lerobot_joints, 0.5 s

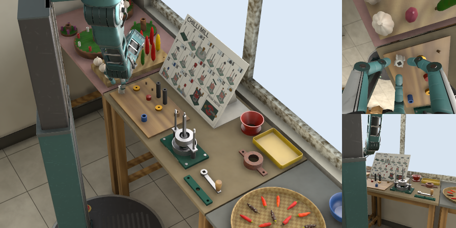R joints -72 17 66 41 -81 89, 133 396 68, 0 0 -100, 92 -39 0, 45, tips 0 -31 152, 27 15 152, -26 15 152. Torso joints 789. Base. Camera 38 -1448 1590, 12 72 -68, 99 -17 0
{"j1.pos": -72.1, "j2.pos": 16.9, "j3.pos": 65.7, "j4.pos": 40.6, "j5.pos": -81.1, "j6.pos": 89.0, "grip.pos": 30, "thumb_x.pos": 0.0, "thumb_y.pos": -30.8, "thumb_z.pos": 152.4, "index_x.pos": 26.5, "index_y.pos": 15.3, "index_z.pos": 152.3, "middle_x.pos": -26.5, "middle_y.pos": 15.3, "middle_z.pos": 152.1, "t1.pos": 789.0, "forward.pos": 0.0, "left.pos": 0.0, "turn_left.pos": 0.0}

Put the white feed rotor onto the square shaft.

{"j1.pos": -71.9, "j2.pos": 18.3, "j3.pos": 58.9, "j4.pos": 41.2, "j5.pos": -77.2, "j6.pos": 85.3, "grip.pos": 27, "thumb_x.pos": 0.0, "thumb_y.pos": -26.8, "thumb_z.pos": 152.3, "index_x.pos": 23.5, "index_y.pos": 13.8, "index_z.pos": 152.3, "middle_x.pos": -24.0, "middle_y.pos": 13.8, "middle_z.pos": 152.1, "t1.pos": 789.0, "forward.pos": 0.0, "left.pos": 0.0, "turn_left.pos": 0.0}
